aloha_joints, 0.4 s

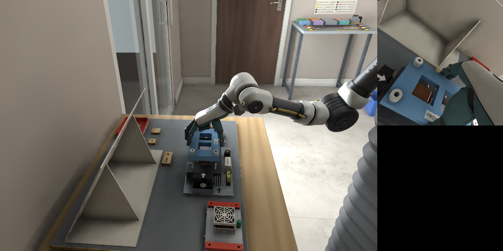R joints 15 15 96 3 -73 20, 529 -342 947, 6 1 -100, 95 -31 5, 91, tips 15 -7 124, 24 100 125, 6 100 125, -10 43 56, -22 42 51. Torso joints 453. Base. Camera 728 378 1466, -17 -84 -52, -98 21 -2
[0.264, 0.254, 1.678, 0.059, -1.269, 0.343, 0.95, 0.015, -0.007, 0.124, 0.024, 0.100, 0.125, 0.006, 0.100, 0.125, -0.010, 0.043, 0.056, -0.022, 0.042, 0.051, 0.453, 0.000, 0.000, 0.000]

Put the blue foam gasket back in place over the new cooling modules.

[0.256, 0.250, 1.654, 0.055, -1.236, 0.343, 0.79, 0.015, 0.016, 0.126, 0.024, 0.088, 0.127, 0.006, 0.089, 0.125, -0.010, 0.043, 0.056, -0.022, 0.041, 0.051, 0.453, 0.000, 0.000, 0.000]
